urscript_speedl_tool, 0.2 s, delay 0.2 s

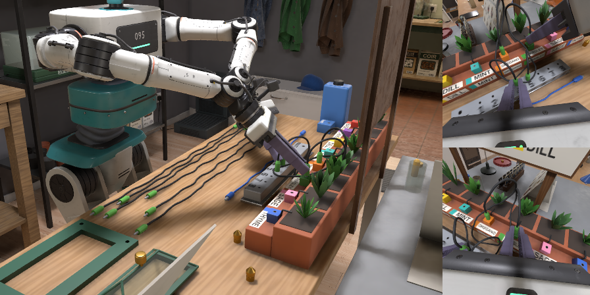R 209 455 984, 72 68 -12, -17 0 -99, 12. L 175 493 1131, 48 68 -55, -76 1 -65, 11. Base. Camera 1412, 1 38 92, 100 -2 0

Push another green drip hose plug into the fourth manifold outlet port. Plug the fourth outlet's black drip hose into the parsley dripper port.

speedl(in_tool([0.000, 0.000, 0.000, 0.00, -0.01, 0.00]), a=5) # right
rq_move(255) # right
speedl(in_tool([0.000, 0.000, 0.000, 0.00, 0.00, 0.00]), a=5) # left
rq_move(254) # left
set_base([0.000, 0.000, 0.00])
